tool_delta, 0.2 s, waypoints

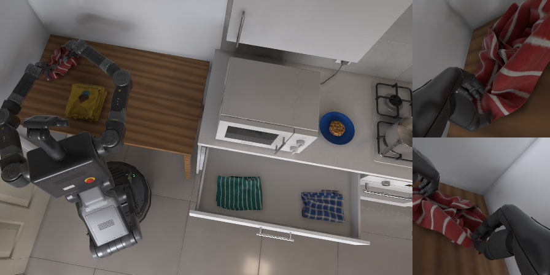R -711 1550 1066, -11 99 10, -73 -15 66, 0, tips 13 38 124, 25 50 125, 5 55 125, -10 43 56, -22 42 51. L -890 1645 988, 0 100 1, 34 1 -94, 35, tips 15 -21 124, 21 -72 126, 4 -72 125, -13 -72 121, -28 -74 109. Base. Camera 2441, 5 94 34, 100 -5 0

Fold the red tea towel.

R500500500t507538479i494482491m500482489r500500500l500500500 L500500503500500500495t500496500i500505499m500503500r500504500l500504500 B500500500
